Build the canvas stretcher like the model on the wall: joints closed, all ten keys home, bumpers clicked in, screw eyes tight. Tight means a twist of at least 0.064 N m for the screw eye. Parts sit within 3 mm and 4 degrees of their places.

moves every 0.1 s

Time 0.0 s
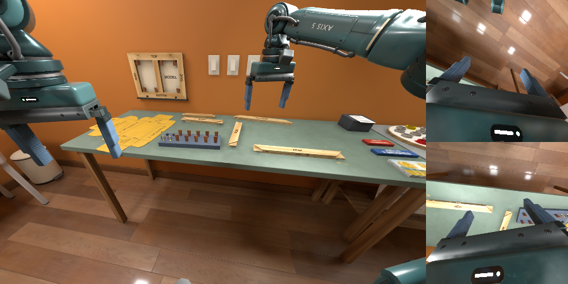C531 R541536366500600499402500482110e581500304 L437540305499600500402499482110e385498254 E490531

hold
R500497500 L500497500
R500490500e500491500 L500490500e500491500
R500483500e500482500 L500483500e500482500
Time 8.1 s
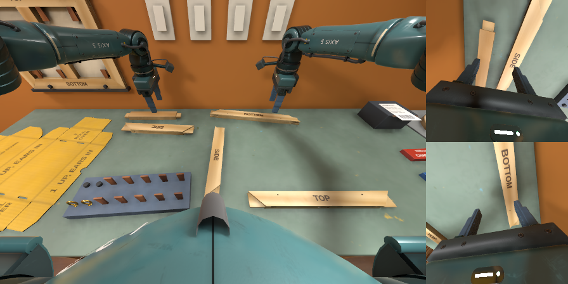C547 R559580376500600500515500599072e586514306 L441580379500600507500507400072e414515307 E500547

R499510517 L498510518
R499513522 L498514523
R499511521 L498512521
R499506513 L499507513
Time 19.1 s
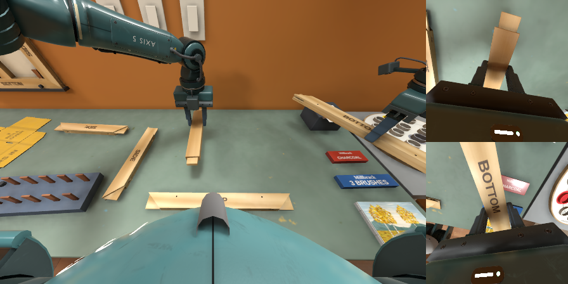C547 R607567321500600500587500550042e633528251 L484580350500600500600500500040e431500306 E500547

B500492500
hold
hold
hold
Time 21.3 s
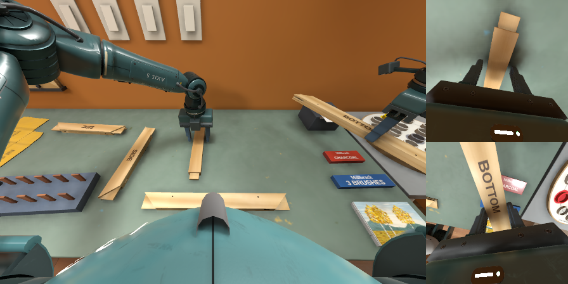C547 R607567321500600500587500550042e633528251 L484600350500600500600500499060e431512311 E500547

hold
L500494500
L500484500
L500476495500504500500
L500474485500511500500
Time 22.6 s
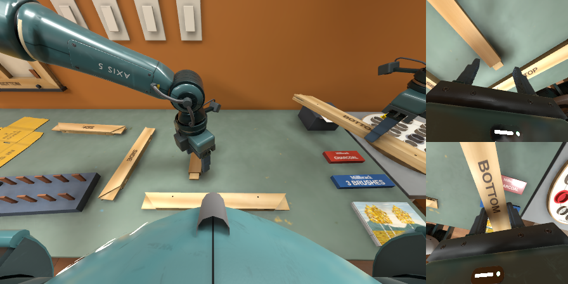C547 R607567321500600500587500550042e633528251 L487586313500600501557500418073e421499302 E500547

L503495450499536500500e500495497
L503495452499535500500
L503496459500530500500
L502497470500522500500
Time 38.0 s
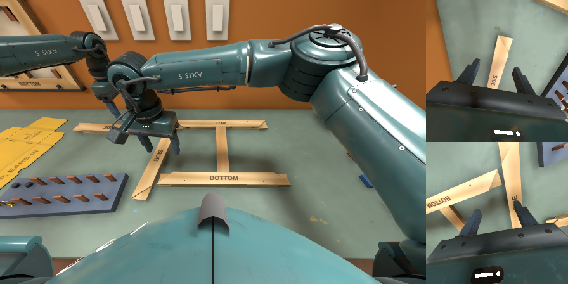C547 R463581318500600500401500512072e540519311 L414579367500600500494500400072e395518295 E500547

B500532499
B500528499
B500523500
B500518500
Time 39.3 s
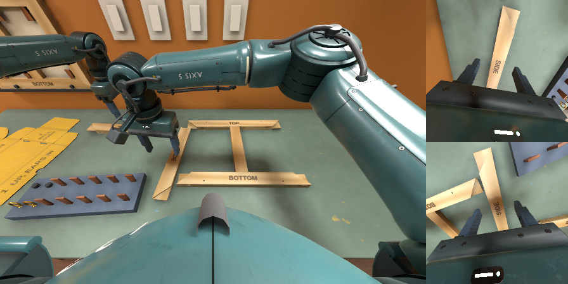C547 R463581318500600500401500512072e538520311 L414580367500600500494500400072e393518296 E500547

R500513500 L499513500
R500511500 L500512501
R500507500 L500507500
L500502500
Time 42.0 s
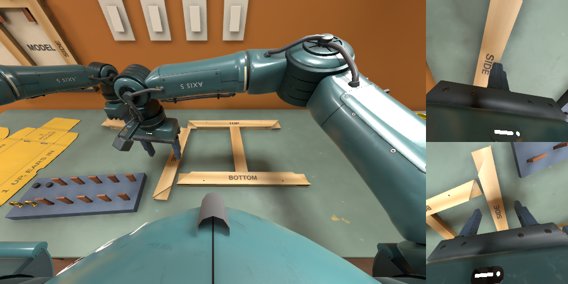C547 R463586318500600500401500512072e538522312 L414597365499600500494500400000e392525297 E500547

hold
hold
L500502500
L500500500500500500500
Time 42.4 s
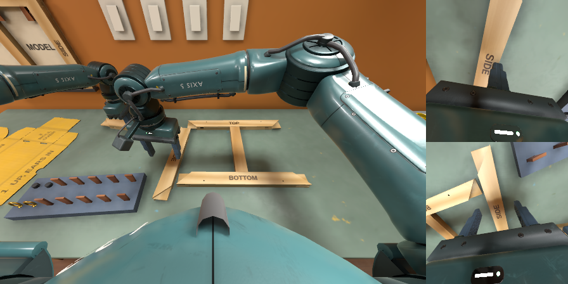C547 R463586318500600500401500512072e538522312 L414597365499600500494500400000e392525296 E500547

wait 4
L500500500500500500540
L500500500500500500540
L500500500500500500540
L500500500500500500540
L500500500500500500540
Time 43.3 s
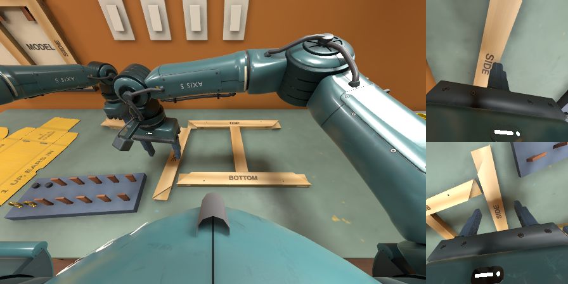C547 R463586318500600500401500512072e538522312 L414597365499600500494500400000e392525296 E500547

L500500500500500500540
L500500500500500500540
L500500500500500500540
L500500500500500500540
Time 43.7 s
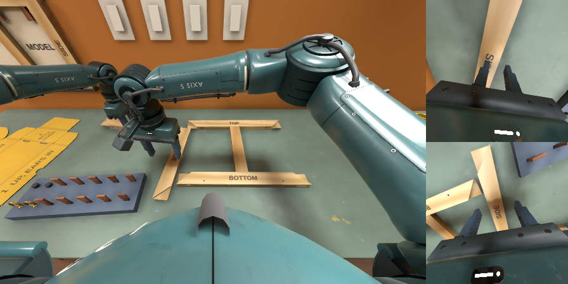C547 R463586318500600500401500512072e538522312 L414597365499600500494500400036e392525296 E500547

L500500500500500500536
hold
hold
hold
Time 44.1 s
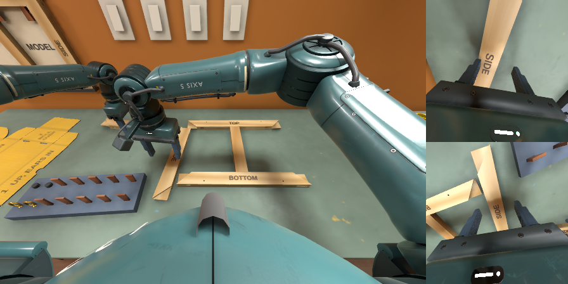C547 R463586318500600500401500512072e538522312 L414597365499600500494500400068e392525296 E500547

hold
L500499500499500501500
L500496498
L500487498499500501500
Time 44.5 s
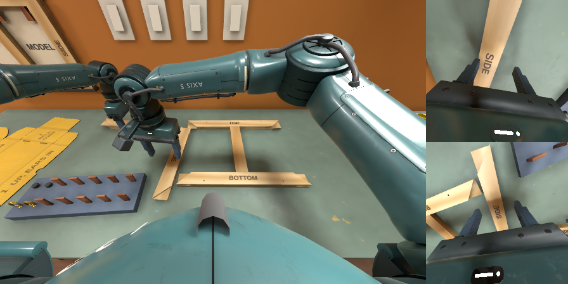C547 R463586318500600500401500512072e538522312 L414597365498600499494499400072e392525296 E500547

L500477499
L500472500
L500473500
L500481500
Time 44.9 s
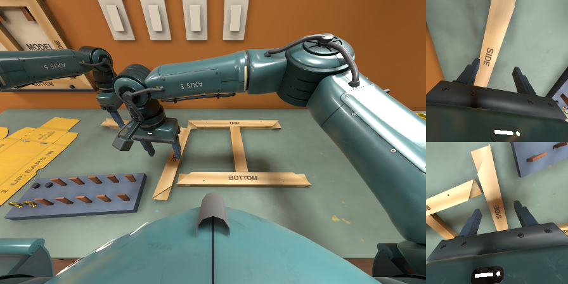C547 R463586318500600500401500512072e538522312 L414586364498600499494499400072e392521295 E500547

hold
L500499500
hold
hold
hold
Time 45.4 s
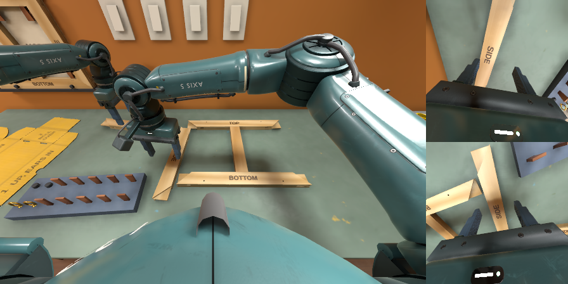C547 R463586318500600500401500512072e538522312 L414584364498600499494499400072e392520295 E500547

L501510505500502500486
L501520510501505499500
L502529513501506499500
L502531512501506499500
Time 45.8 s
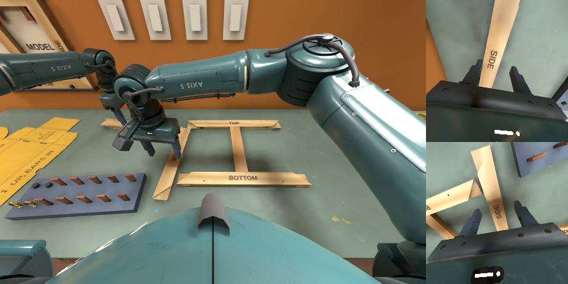C547 R463586318500600500401500512072e538522312 L414591368499600500488499401058e394524298 E500547

L502529508
L500522503
L500512500
hold
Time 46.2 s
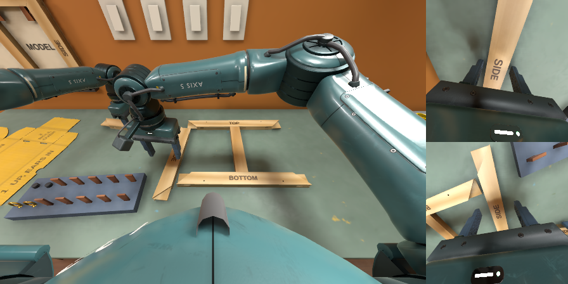C547 R463586318500600500401500512072e538522312 L415600370499600500485500401058e396528300 E500547

L500501500
L500500500500501500460
L500500500500501500460
L500500500500500500460
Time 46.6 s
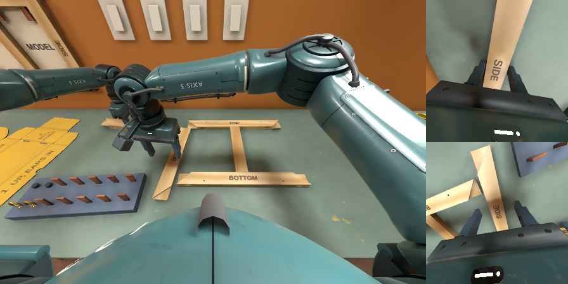C547 R463586318500600500401500512072e538522312 L415601370499600500484500401044e396529300 E500547

L500500500500500500460
L500500500500500500490
L500500500500500500490
L500500500500500500490
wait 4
L500490500500498500500
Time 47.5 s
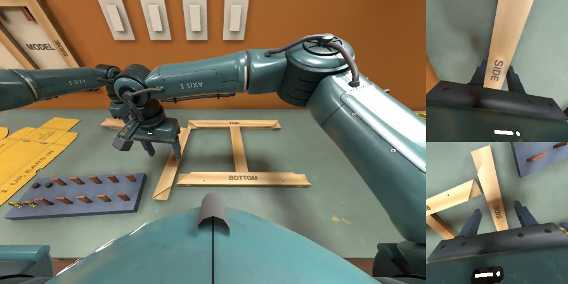C547 R463586318500600500401500512072e538522312 L415601370499600500485500401042e396529300 E500547

L501480498500495500500
L504474494500485500500e497482494
L507477489500474500500
L509482486500466500500
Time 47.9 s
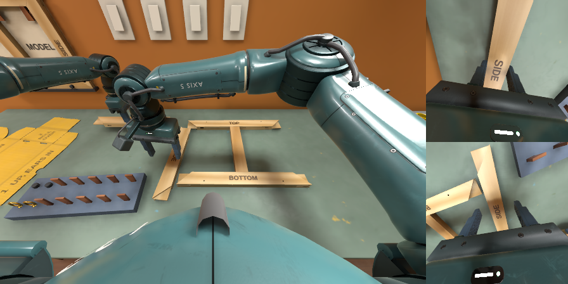C547 R463586318500600500401500512072e538522312 L416592368499600500506500400042e395523298 E500547

L510488484500464499500
L510490484499464499500
L510490484499463499500
L510489484500463500500
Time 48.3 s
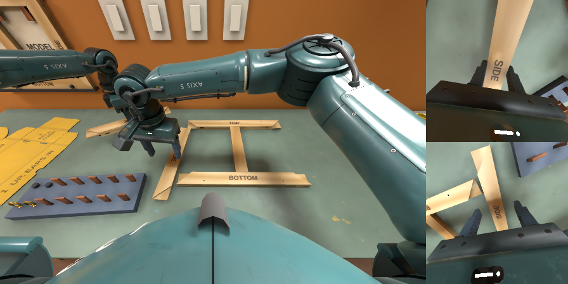C547 R463586318500600500401500512072e538522312 L420587361500600500555500416042e392519294 E500547

L509489484500463500500e495488491
L509489485500463500500e497487492
L510490485500464500500e498488493
L510490485500464500500e496491492
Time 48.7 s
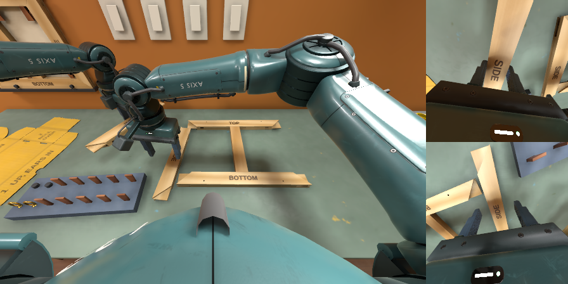C547 R463586318500600500401500512072e538522312 L424583355500600500587500450042e390514290 E500547

L509490485499465499500e494499493
L508491488499471499500e494501494
L506494491500478500500
L503496495500488500500
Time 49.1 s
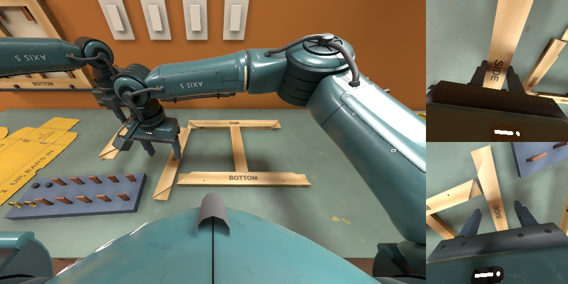C547 R463586318500600500401500512072e538522312 L428580349500600500600500496042e388513288 E500547

hold
hold
hold
hold
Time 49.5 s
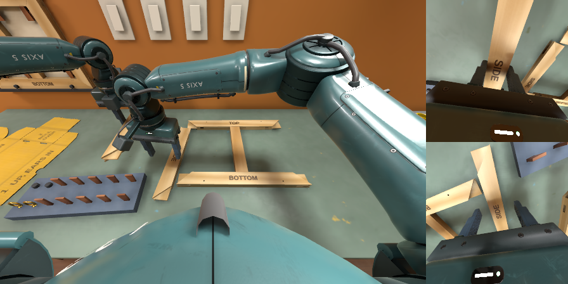C547 R463586318500600500401500512072e538522312 L428579349500600500600500500042e388513288 E500547

R502510500500499499486
R504520499
R505528499500499498500
R504530500
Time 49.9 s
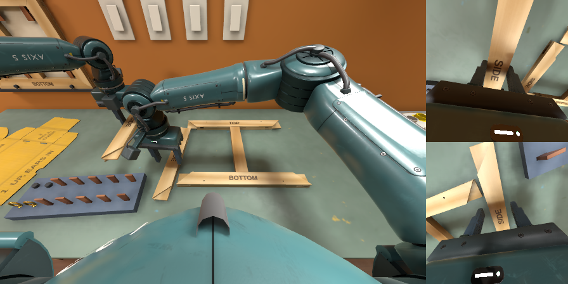C547 R465595318502600500401502511058e538525312 L428579349500600500600500500042e388513288 E500547

R502528500
R501522500
R501512500
R501504500
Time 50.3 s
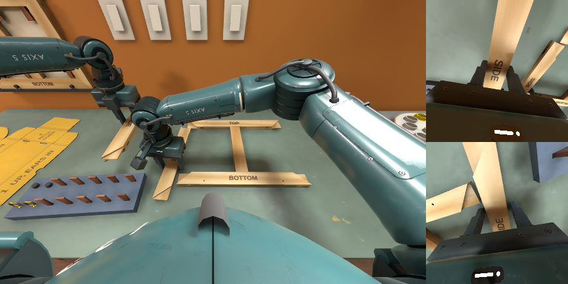C547 R465602318502600500401502511058e537530313 L428579349500600500600500500042e388513288 E500547

hold
R500499500500500500460
R500499500500500500460
R500500500500500500460
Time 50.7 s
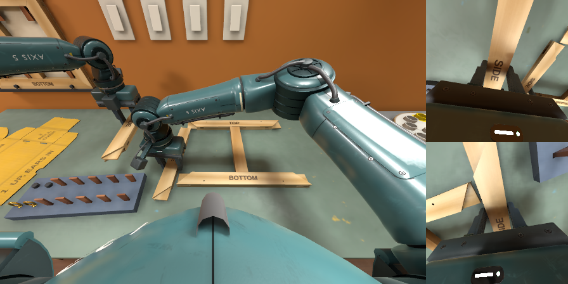C547 R465602318502600500401502511046e538530313 L428579349500600500600500500042e388513288 E500547

R500500500500500500460
R500500500500500499490
R500500500500500499490
R500500500500500500490
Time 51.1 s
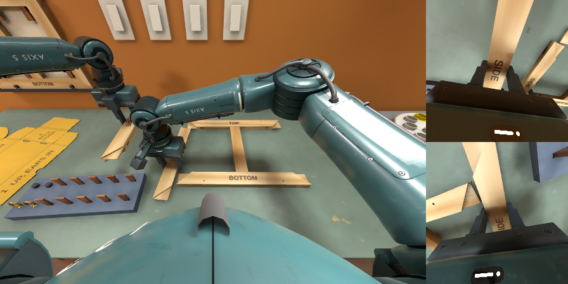C547 R465602318503600500401503511042e537530313 L428579349500600500600500500042e388513288 E500547

hold
hold
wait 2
R500490500
R501479500500501500500
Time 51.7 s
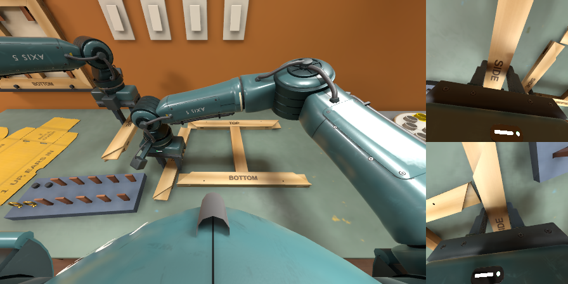C547 R465601318503600500401503511042e538529313 L428579349500600500600500500042e388513287 E500547

R508470502500506500500
R517469504500513500500 L501498500
R530476508500522500500 L505491500
R541486510500530501500 L511484500
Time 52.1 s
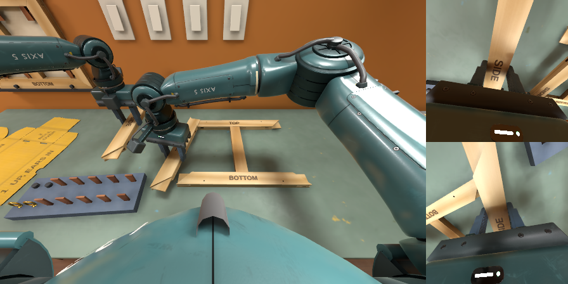C547 R472589320503600500404503529042e545522313 L429578349500600500600500500042e388512288 E500547

R548495512500535501500 L529492500
R550498513500537500500 L548506500
R550499513500537500500e545490495 L559517499
R550499513500537500500 L559520499
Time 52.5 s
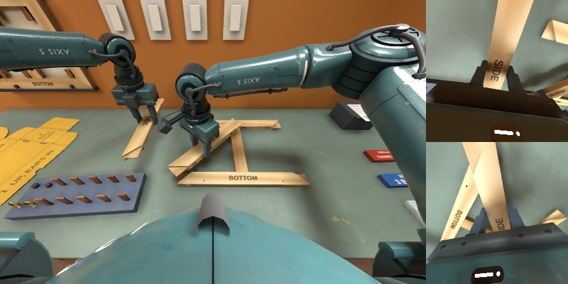C547 R493588325501600499431502573042e565519313 L446579349500600500600500500042e397510295 E500547

R550498513501537500500 L552525499
R550499513501537500500 L541529500e529507521
R549499513501537500500 L523530500
R549499512500537500500 L509526499
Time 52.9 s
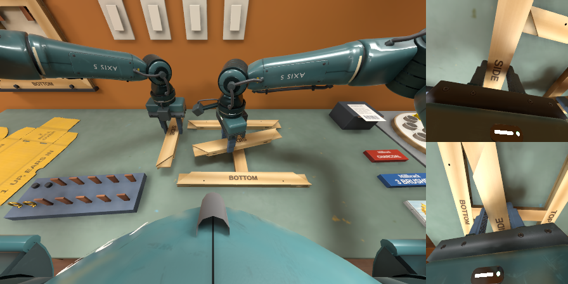C547 R513587330500600499479501598042e583517308 L463590349499600500600501500042e408513304 E500547

R549498513500537500500 L501515499
R550498513500537500500 L500505500
R550499513501537500500e533498479
R550499513501537500500e530499479
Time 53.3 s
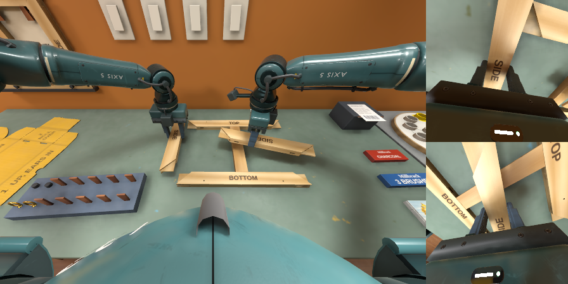C547 R532587335499600499526501597042e599517300 L463594349500600500600500500042e409515305 E500547

R550499513500537500500e527499479
R550499513500537500500
R550499513500537499500
R550498513500537499500
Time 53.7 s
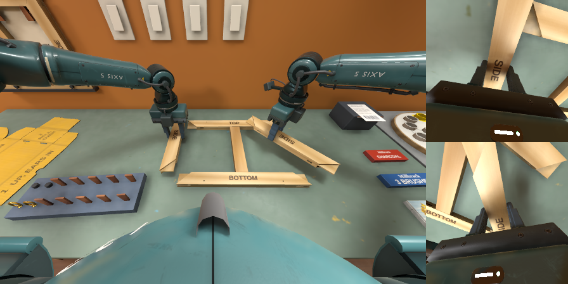C547 R555587341499600499577501564042e610518291 L463594349500600500600500500042e409515305 E500547

R550498513500537500500
R549500512500537500500
R545507512500534499500
R539515510500529499500
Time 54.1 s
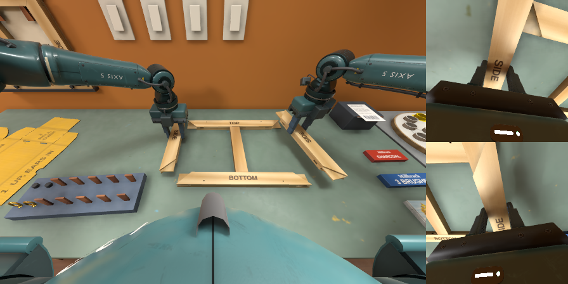C547 R573587346499600500598501522042e617520285 L463594349500600500600500500042e409515305 E500547

R525522506500518499500e504506497
R511523503501508500500e501504500
R502515501e499503502
hold
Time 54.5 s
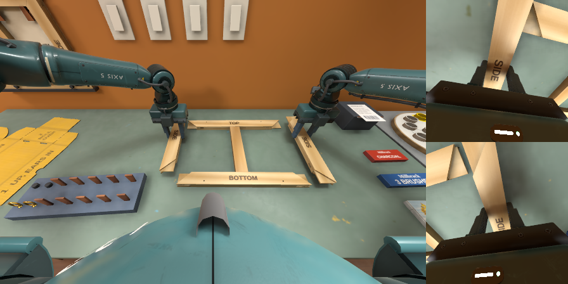C547 R583596349500600500600500499042e618522284 L463594349500600500600500500042e409515305 E500547

hold
hold
hold
R495507501499500500500 L500508500
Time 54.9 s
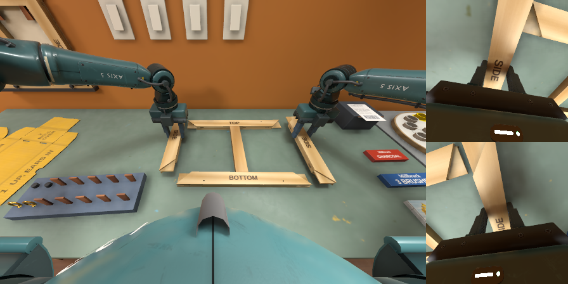C547 R582596349500600500600500500042e618522284 L463594349500600500600500500042e409515305 E500547

R491515502 L500517499
R491518502499499500500 L501520499500499501500
R494514502 L503514500
R497508500 L503507500500500500500
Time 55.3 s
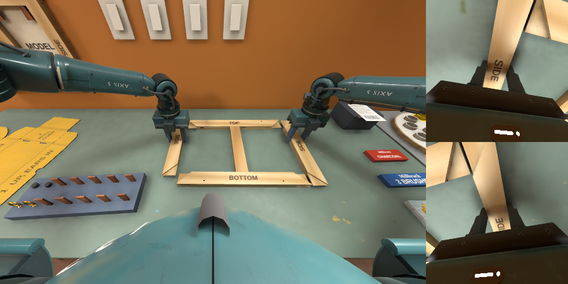C547 R579602349500600499600500500042e615524287 L464600349499600500600501501042e410518306 E500547

L501504500
hold
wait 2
R496503501500498500500 L501504496
R492503501500496500500 L501504493
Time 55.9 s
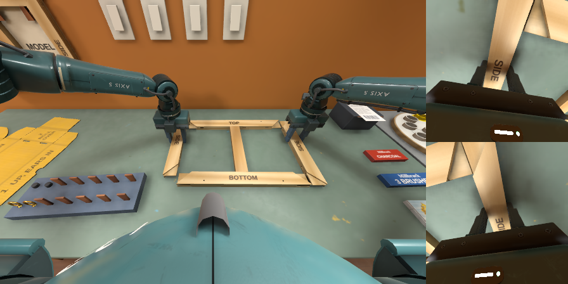C547 R578602350499600499600501502042e615525288 L464600348499600500600501500042e410518306 E500547

R493503501 L501504490
L500504489
R496503499500502500500 L500504489
R494503499500505500500 L500504489
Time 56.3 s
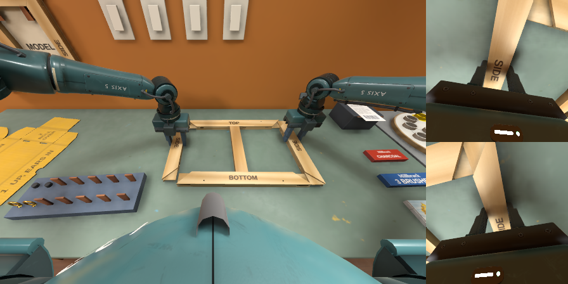C547 R576602350499600499600501502042e614524289 L464600345499600500600501500042e409517306 E500547

R495503499 L500504489
L500504489499501500500
L502504491499502500500
L504504494499503500500
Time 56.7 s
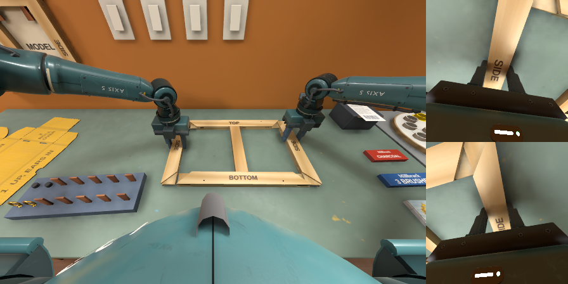C547 R575602350499600499600501500042e614524289 L465601342499600501600501499042e408517305 E500547

L505504498499504500500
L505504501499504500500
hold
L502504501
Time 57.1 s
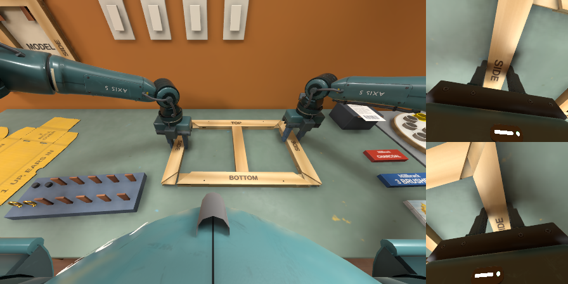C547 R575602350499600499600501500042e614524289 L466601342499600500600501495042e409517306 E500547

L504504500500498500500
L507504499500495500500
hold
hold
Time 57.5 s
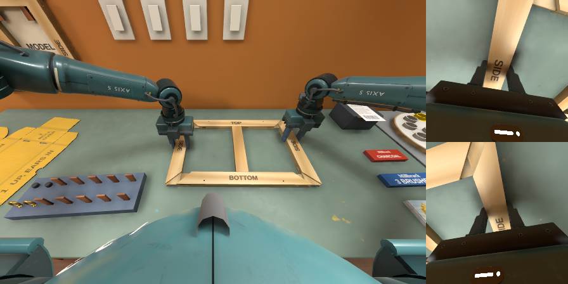C547 R575602350499600499600501500042e614524289 L468601341499600500600501499042e410517306 E500547

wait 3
L498504500
L495504500e498498499
hold
hold
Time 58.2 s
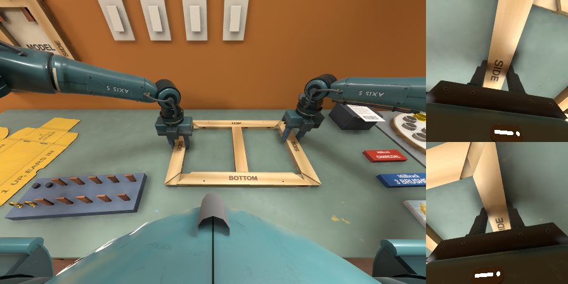C547 R575602350499600499600501500042e614525289 L467601341499600500600501499042e410516306 E500547

hold
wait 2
L497504499499498500500
L497504498499497500500
hold
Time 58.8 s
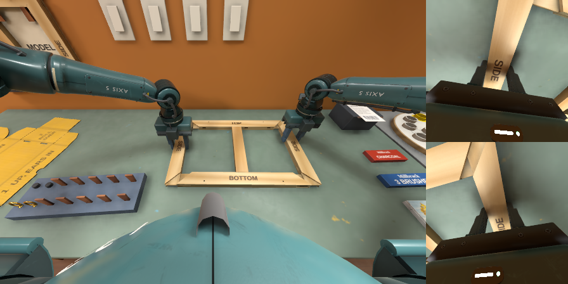C547 R575602350499600499600501500042e614525289 L467601341499600500600501501042e410516306 E500547

L499504499
L501504499500500500500
L504504499500501500500
L507504500500503500500
L507504500499504500500
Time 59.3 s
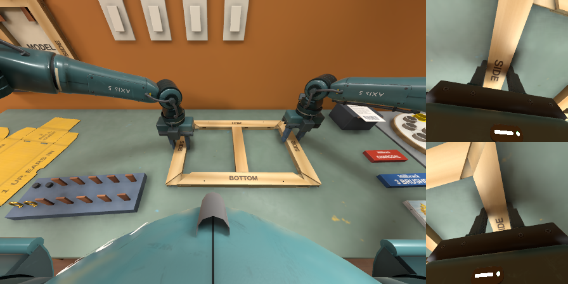C547 R575602350499600499600501500042e614525289 L469601341499600501600501498042e410516306 E500547

L504504500
hold
hold
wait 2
R494503500 L507504499499499500500
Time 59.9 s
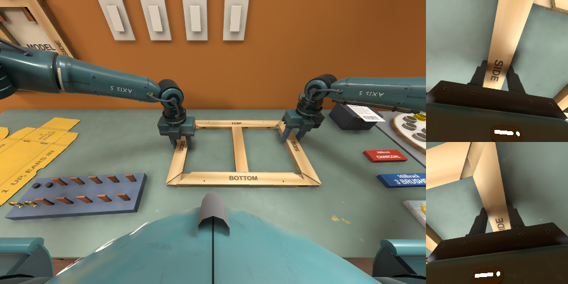C547 R575602350499600500600501500042e614525289 L469601341499600500600501497042e411517307 E500547

R488503500 L513504500499498500500
R486503500 L516504500500498500500
R487503500500501500500 L514504499499498500500
R488503500 L512504499
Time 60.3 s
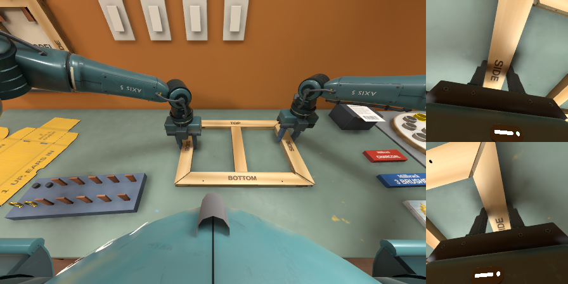C547 R571602350499600500600501499042e612524291 L475601342499600500600501500042e415517308 E500547

R491503500 L509504499
R495503500
hold
R498503499
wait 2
